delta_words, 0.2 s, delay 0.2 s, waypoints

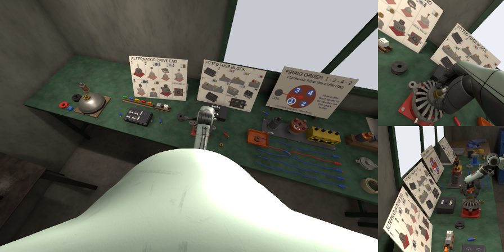R 89 789 491, 1 100 2, 27 -2 96, 27, tips 20 31 149, 31 77 150, 8 77 150, -13 50 69. Camera 918, 0 87 50, 100 0 0

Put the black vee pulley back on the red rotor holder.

R left 6 up 58 away 4 tipaway 0 open 35t500482500i499520500m500520500r500499510
